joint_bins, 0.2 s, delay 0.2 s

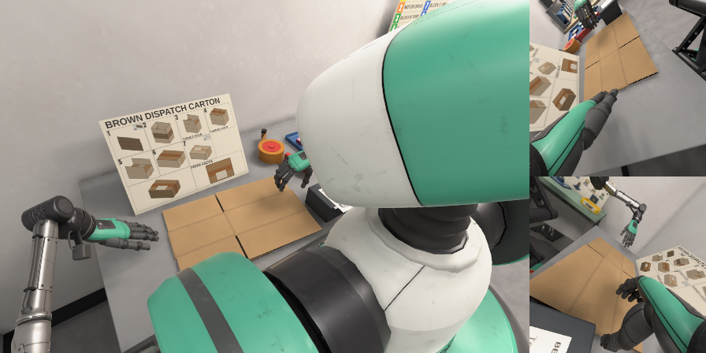R joints 19 41 -7 89 88 -84 -73, 456 -260 66, 3 20 -98, 18 96 20, 75, tips 15 2 124, 21 92 125, 4 92 125, -12 92 122, -28 93 108. L joints 32 42 -22 86 70 -88 -65, 483 290 55, -3 20 -98, -18 96 20, 30, tips 55 -104 74, 27 -143 97, 4 -154 102, -17 -145 98, -40 -121 88. Torso joints 282. Base. Camera -12 229 692, 59 -46 -66, -57 -82 7

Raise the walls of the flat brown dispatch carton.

128 128 128 128 128 128 128 201 128 128 128 128 128 128 128 128 128 128 128 128 128 128 128 128 128 128 128 128 128 128 78 128 128 128 128 128 128 128 128 128 128 128 128 128 128 128 128 128 128 128
